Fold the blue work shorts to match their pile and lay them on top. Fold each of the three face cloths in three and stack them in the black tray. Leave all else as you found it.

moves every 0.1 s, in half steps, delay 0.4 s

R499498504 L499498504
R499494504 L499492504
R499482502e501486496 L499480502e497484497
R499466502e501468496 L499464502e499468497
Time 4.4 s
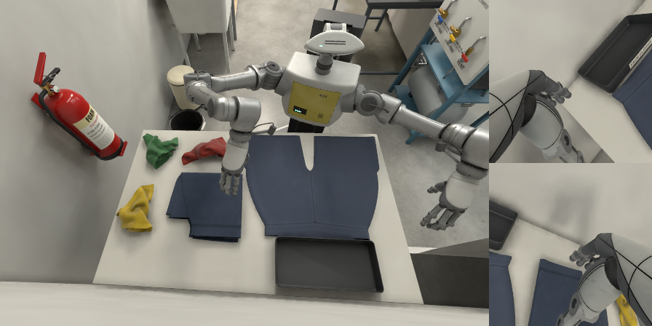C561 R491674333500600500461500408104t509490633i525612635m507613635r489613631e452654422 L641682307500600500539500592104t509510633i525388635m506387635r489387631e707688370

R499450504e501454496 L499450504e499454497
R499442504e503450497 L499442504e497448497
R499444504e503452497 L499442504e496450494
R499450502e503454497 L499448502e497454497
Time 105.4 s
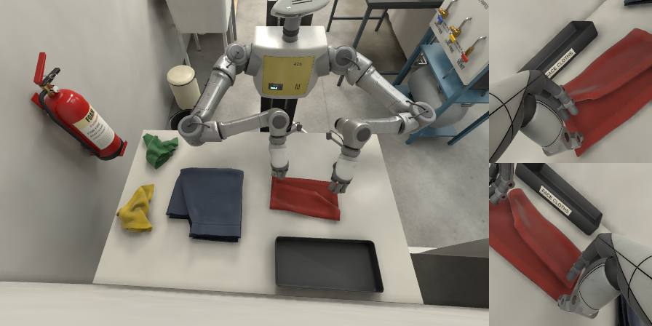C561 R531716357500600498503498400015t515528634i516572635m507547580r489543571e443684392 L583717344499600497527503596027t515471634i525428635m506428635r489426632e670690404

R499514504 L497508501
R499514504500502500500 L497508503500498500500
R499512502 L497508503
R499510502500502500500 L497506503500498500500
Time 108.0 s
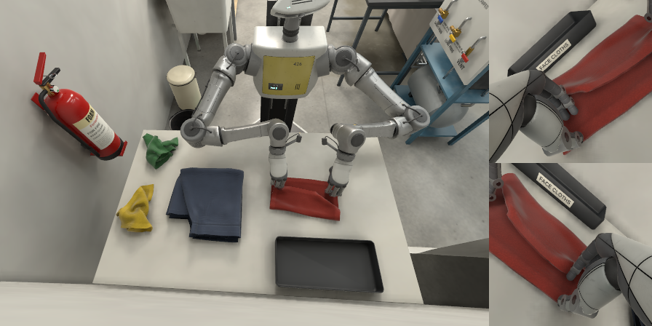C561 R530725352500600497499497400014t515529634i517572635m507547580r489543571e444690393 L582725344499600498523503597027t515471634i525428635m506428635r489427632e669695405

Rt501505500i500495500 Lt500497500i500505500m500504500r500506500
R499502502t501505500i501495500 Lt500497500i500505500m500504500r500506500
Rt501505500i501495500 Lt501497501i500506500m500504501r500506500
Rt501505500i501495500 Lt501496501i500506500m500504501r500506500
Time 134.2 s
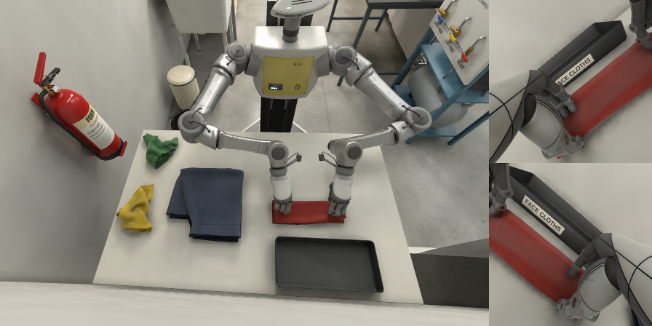C561 R532724324502598481510481402024t514523634i516579635m507547580r489544571e444676389 L579724324497598481514519597040t514477634i525421635m507421635r488421631e664690398

R499500497t501504500i500496500 L498502499t501495500i500503500m500503500r500503500
R499502496t501505500i500495500 L499502497t501494500i500504500m500505500r500505500
R499502496i500495500 L499502496i500504500r500505500
R499502496t501504500i500495500 L497500495t501496500i500504500m500505500r500505500
R499500496i500494500 L497500495t501496500i500504500m500505500r500505500
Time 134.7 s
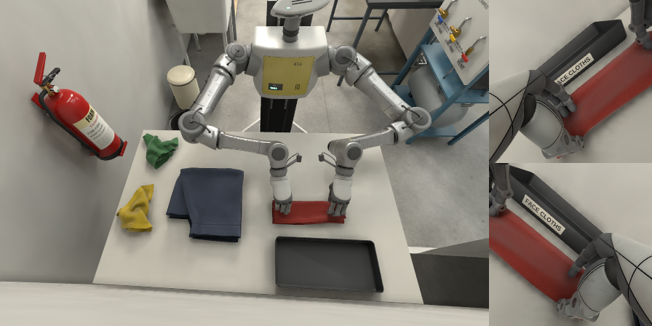C561 R533724324502598481510481402023t514524634i516578635m507547580r489544571e445676389 L579724323497598481514519597038t514476634i525422635m507422635r488422631e664690398

Rt501504500i500494500 Lt501496500i500504500m500505500r500505500
R499500497i500494500 L499502497t501496500i500504500m500505500r500505500
R499500496t501504500i501493499 L499500496t501496500i500504500m500505500r500505500
R499500496t501504500i501492499 L499502496t501496500i500505500m500506500r500505500
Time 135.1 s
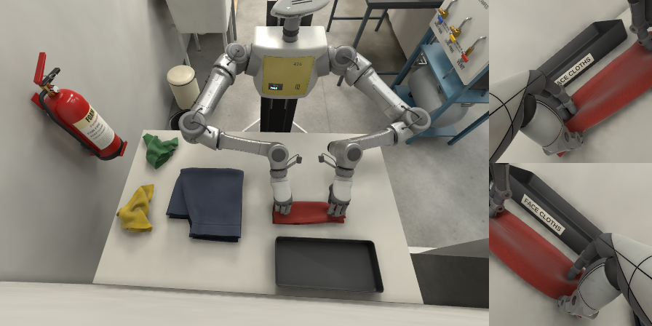C561 R533724322502598481510481402015t515529634i517572636m507547580r489544571e445676389 L579724322497598481514519597027t515470634i525427635m507427635r488429631e663690398

R499500496t501504500i501493499 L499502496t501495500i500505500m500506500r500505500
R501500496t501505500i501494500 L499502496t501494500i500505500m500506500r500506500
R501500496t501506500i500493500 L499502496t500498499i500505500m500507499r500506500
R499500496t501507500i500493500 L499504496i500506500m500507499r500506500
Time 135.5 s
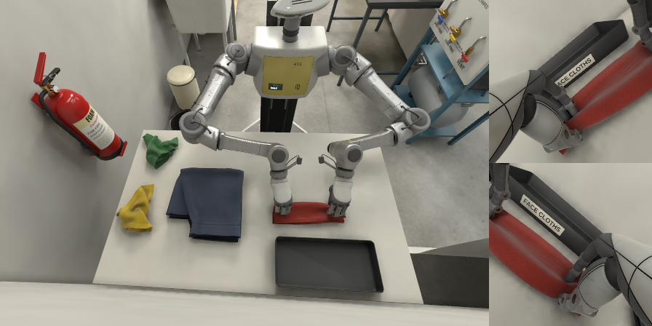C561 R533724321502598481510481402009t515531634i517567636m507547580r489544571e445676389 L579724321497598481514519597020t516468635i525432635m507432636r488435632e663690397

R499502496t501508500i501491499 L499504496i500506500m499507499r500506499
Rt501503499i502490498 L499504497i500507499m499507499r500507499
Rt501509497i501490497 Lt501496499i500507499m500502499r500506499
Rt502519494i503482494m500500498r500500498 Li500507499
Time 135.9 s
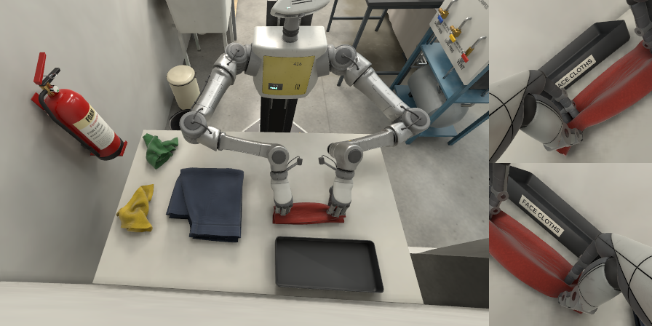C561 R533724320502598481510480402005t516533635i517562637m507547580r489544571e446676389 L579724320497598481514519597016t515469635i525437636m507437636r488441632e662690397

Rt503528491i504476490m500500496r500500497 Lt501492499i499503499m500504499r500502500
Rt504530490i505474489r500500497 Lt502483496i498507497m499506498
Rt503529490m500500497r500500497 Lt503474493i497512495m499509497
Rt503528490m500500497r500500497 Lt503472491i497514494m499510495
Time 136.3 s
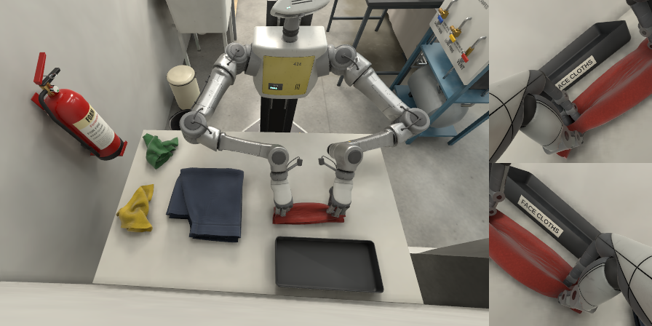C561 R533724320502598481510480402002t516534635i518557636m507547580r489544570e446676389 L579724319497598481514519597015t515472635i526442636m507440636r488447632e662690397

Rt503528489i505474488m500500497r500500497 Lt503475492
Rt503528489m500500497r500501497 Lt503475492m500510496
R499498502t503528489m500500497r500501497 L499500502t503475491
R498492499t503528490m500500497r500501497 L500494500498500499500t503475491i497514495
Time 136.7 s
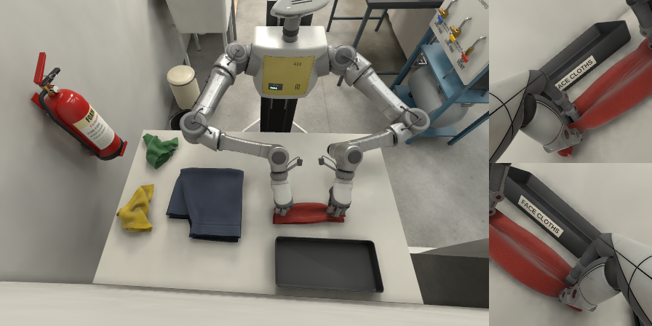C561 R533724320502598481510480402000t516536635i518557636m507547575r489544566e446676389 L579724319497598481514519597009t516467634i525443636m506441636r488447632e662690397

R498484499496500501500t503527490m500500497e501486498 L500486500496500499500t503474491
R498476499494500500500t503527490m500501497r500501498e501486498 L501476498496500501500t503475491i497514494m499510495
R498468499494500500500t503527490 L501468498494500500500t503474491i497514494m499511495
R499464497494500498500t503527490r500502499 L499464497493500502500t503474491i497515494
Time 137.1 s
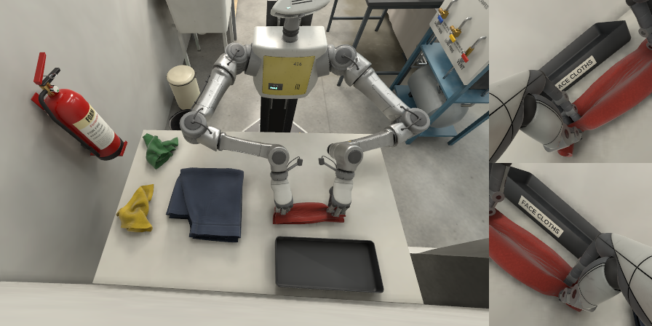C561 R533723320502598481510481402000t516536635i518558636m507547571r489545562e446676389 L579723319497598481514520597007t516466634i525443636m507442636r488447632e662690397

R499464497494502498500t503527490 L498466499493500502500t503474491e499484496
R499468497494502500500t503527490 L498468499494500500500t503474491
R498474499494500500500t503527490 L500472500494500500500t503474491
R498480499t503527490 L498478499t503474491
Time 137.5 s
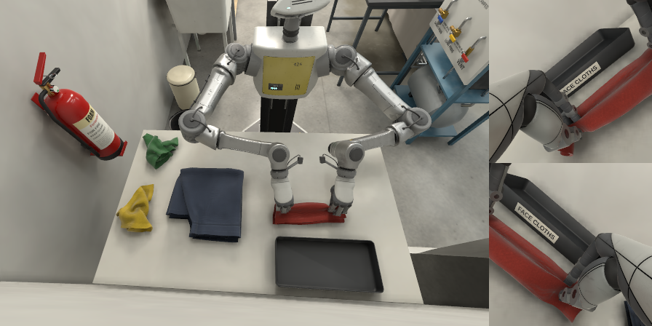C561 R533719319502597477510477403000t516537635i518558636m507548568r489546560e446674389 L579719319497597477514523596006t516465634i524444636m507442636r488447632e662689396

R497486501496500499500t503527490 L498486499t503474491
Rt503527490 Lt503474491m499511495
R499498502t503527490 Lt503474491
Rt503527490 Lt503474491
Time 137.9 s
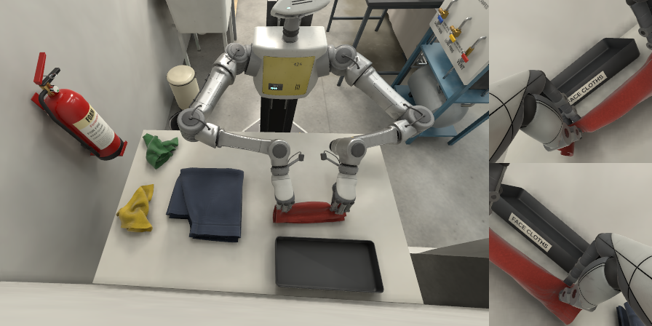C561 R533713318502596473509473404000t516537635i518558636m507548568r489547560e445671389 L579713318496596473514527595006t516465634i523444636m507442636r488447632e663685396

Rt503527490 Lt503474491
Rt503527490 Lt503474491
Rt503527490 L499498502498500499500t503474491i498516494m500512495
R499494502t503527490 L499494502t503474491
R499484502t503527490 L499484502t503474490
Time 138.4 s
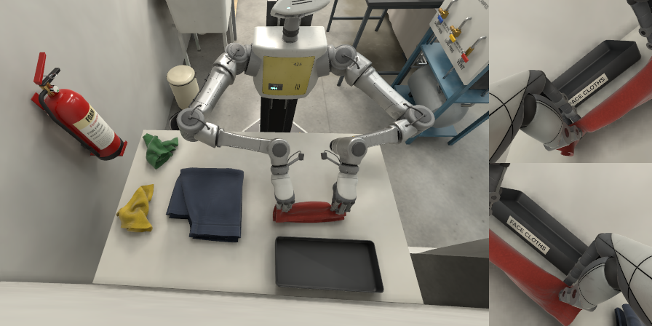C561 R533712318503596472509472404000t516537635i518558636m507548568r489547560e445671389 L579712317496596473514527595006t516465635i523444636m506442637r488447632e663685396

R498472499t503527490 L500472500t503473490
R499460497498502499500t503527490e503474499 L501460496497502501500t503472490i497515494
R500454494t503527490 L501454492t503472490
R504452489496502501500t503527490 L502450488t503472490m499512494
R503454484t503527490 L503454484498500499500t503471490
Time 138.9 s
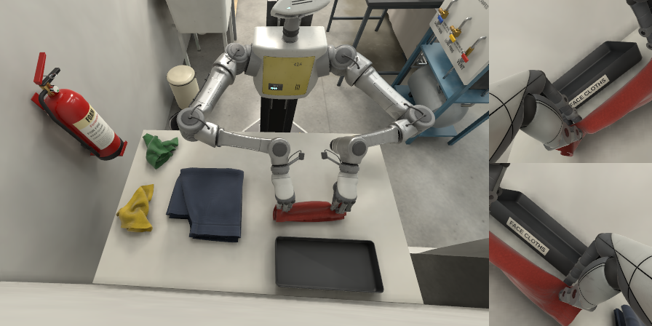C561 R533710318503596473509472404000t516537635i518558636m507548568r489547560e445670389 L579710317496596473514528595005t516466635i525446636m507443637r488447632e663685396

R504458480t503527490 L505458478496502499500t503471490i494511495m499513494
R503462478496502499500t503527490 L505462477496502501500t503471490
R504466476t503527490 L506466475t503471490i495512495
R505472470t503527490 L507470471496502501500t503471490i496514494
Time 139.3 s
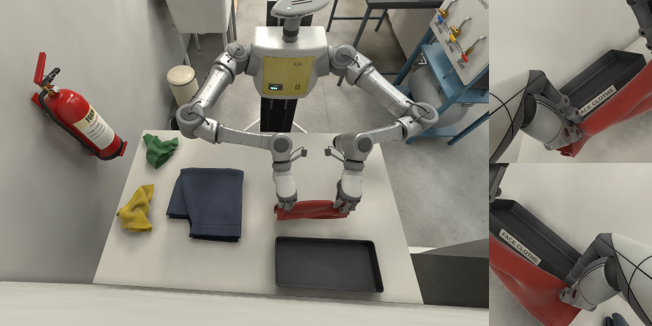C561 R533702316502596471508470405000t516537635i518558636m507548568r489547560e446665388 L579702315495596472515529595004t516466635i527449635m507443637r488447632e663680395

R508474463496502501500t503527490 L508474461t503471490e490482491
R510476455t503527490 L511476451t503471490e485484487
R512478449t503527490 L513476445497500501500t504470489e483486486
R511480445496502499500t503527490 L513482441496500501500t504470489e476498482
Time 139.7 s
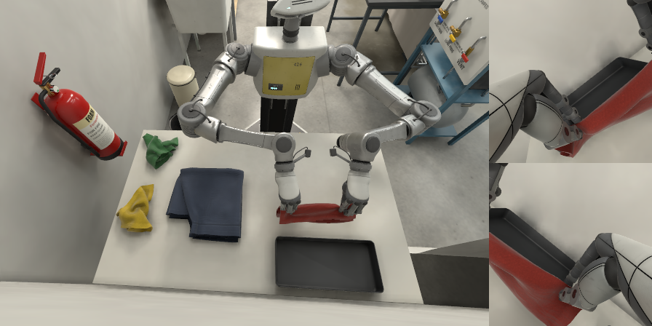C561 R535695310502595469507469405000t516537635i518558636m507548568r489547560e449661387 L580695310494595470516531594004t516465635i525447635m508443637r488447632e662677394

R510484442t503527490 L513484439t504470489e474498481
R510490442496502499500t503527490 L511490440496502499500t504470489e473500481
R508494442496502499500t503527490 L511492440496502501500t504470489e473498481
R508498444494502500500t503527490 L508498442496502501500t504470489i502514494
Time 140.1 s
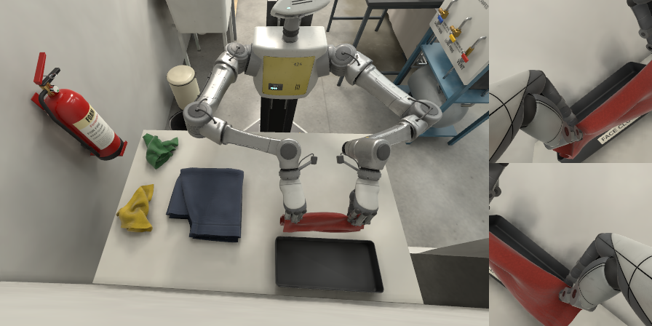C561 R537690299502595468506468406000t516537635i518558636m507548568r489547560e457659384 L583690297494595468516533593004t516466636i519448635m508445637r488448632e659673391

R508506444t503527490e547510490 L509506440496500501500t504470489
R506512441494502500500t503527490e556512489 L507512437496500501500t504470489
R506516441t503527490e557516491 L507516437494502500500t504471489
R504522447494502498500t503527490 L506520443t504471489i497513494
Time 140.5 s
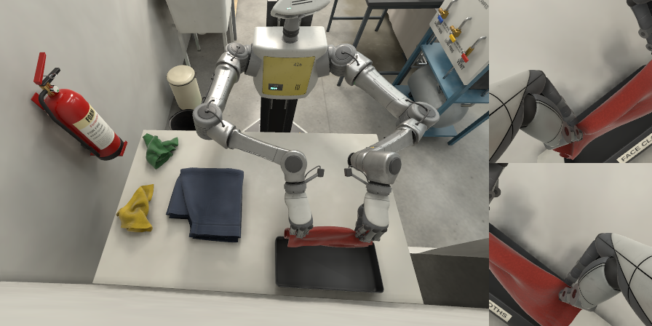C561 R540689286502594466505466406000t516537635i518558636m507548568r489547560e466659382 L585689285493594467518534592004t516466636i520448635m508445637r488448632e654672387

R503520453t503527490 L505522451t504471489
R500524462t503527490 L500524462t503471490
R498526472t503527490 L498528472t503471490
R497532482497500501500t503527490 L498530480t503471490
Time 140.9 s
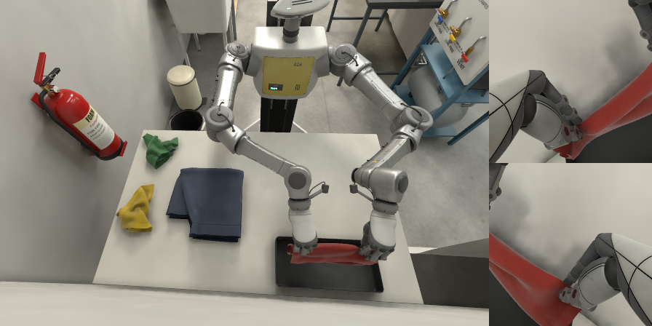C561 R542692274502593464504464407000t516537635i518558636m507548568r489547560e476661380 L587692271493593464518536591003t516466635i524448635m508445637r488448632e647673384

R495534488t503527490 L496532486t503471490
R496534492t503527490 L497530491498500499500t503471490
R497526495t503527490 L499528497t503471490
R498518499t503527490 L497518501t503471490
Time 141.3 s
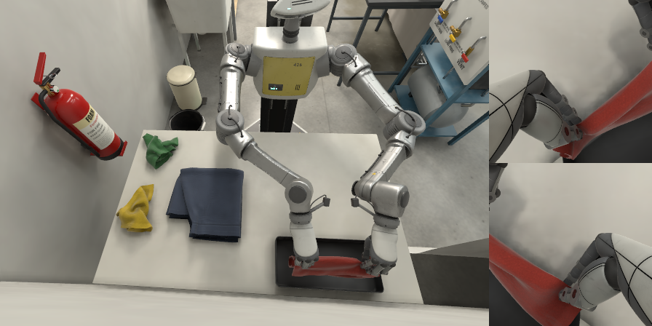C561 R542698267502593463504463407000t516537635i518558636m507548568r489547560e483665380 L588698265493593464518537591003t516465635i523448635m508445637r488448632e642676381

Rt503527490 L499506502t504471489
Rt503527490 Lt504471489
Rt503527490 Lt503471489
Rt503527490 Lt503471489
